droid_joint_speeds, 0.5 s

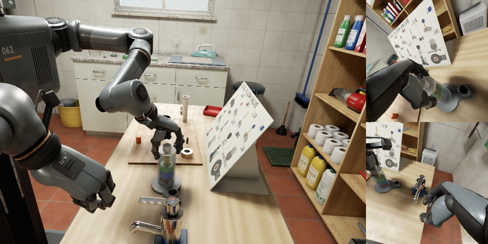R joints 58 121 -79 129 -74 32 -148, 409 -280 190, -16 36 -92, 97 -12 -21, 22, tips 17 28 124, 25 66 125, 6 66 125, -13 40 67. L joints 85 30 -92 108 59 -100 138, 522 -15 133, -1 2 -100, -75 -67 0, 54, tips 17 -13 124, 27 -83 125, 6 -83 124, -13 -40 66. Torso joints 668. Base. Camera 601 -622 520, -5 91 -42, 100 8 5

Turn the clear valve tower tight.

[0.00, 0.00, 0.00, 0.00, 0.00, 0.01, 0.00, 0.77, 0.000, 0.000, 0.000, 0.000, 0.000, 0.000, 0.000, 0.000, 0.000, 0.000, 0.000, 0.000, -0.18, -0.01, 0.16, -0.01, -0.15, -0.14, -0.09, 0.64, 0.006, -0.074, -0.022, -0.002, 0.036, -0.006, 0.000, 0.035, -0.010, 0.000, 0.002, -0.006, -0.002, 0.000, 0.000, 0.000]
